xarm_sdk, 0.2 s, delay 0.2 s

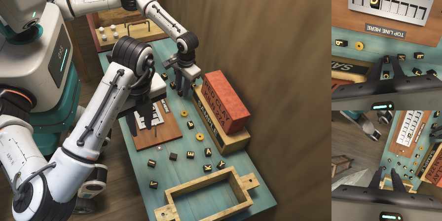R 398 -250 268, 0 0 -100, 88 47 0, 33. L 556 79 26, 0 0 -100, -61 79 0, 33. Base. Camera 437 -598 845, 4 57 -82, 100 -4 3
right.set_servo_cartesian([398.4, -249.8, 268.4, 180.0, 0.1, 118.2])
right.set_gripper_position(217)
left.set_servo_cartesian([555.7, 78.9, 26.3, -179.8, 0.0, -142.3])
left.set_gripper_position(221)
base.move(0.0, 0.0, 0.0)

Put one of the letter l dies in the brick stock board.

left.set_servo_cartesian([555.7, 78.9, 26.4, -179.7, 0.0, -142.3])
left.set_gripper_position(2)
